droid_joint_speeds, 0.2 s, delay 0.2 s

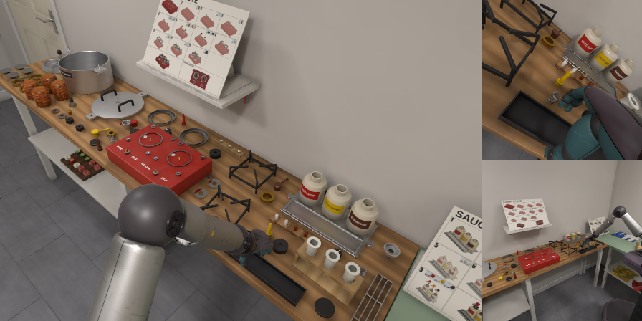R joints -33 50 -13 94 -1 1 17, 606 225 52, 0 0 -100, 98 19 0, 69, tips 15 5 125, 24 89 125, 6 88 125, -10 40 66, -22 39 60. Torso joints 749. Base. Camera 173 -187 942, 50 57 -65, 78 -63 5

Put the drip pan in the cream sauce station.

[0.05, 0.10, 0.05, -0.03, -0.02, -0.07, -0.03, 0.28, 0.000, 0.000, 0.000, 0.000, 0.000, 0.000, 0.000, 0.000, 0.000, 0.000, 0.000, 0.000, 0.000, 0.000, 0.000, 0.000, 0.000, 0.000, 0.00]
